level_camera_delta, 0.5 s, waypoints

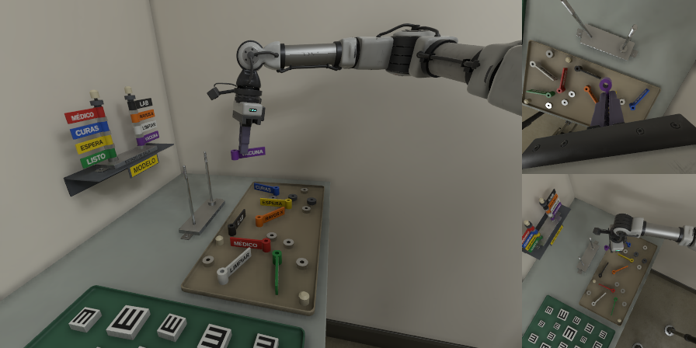R -57 193 648, -15 99 -6, -31 1 95, 4. Camera 381, -2 38 92, 100 5 0

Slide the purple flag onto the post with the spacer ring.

R410465545501399500496
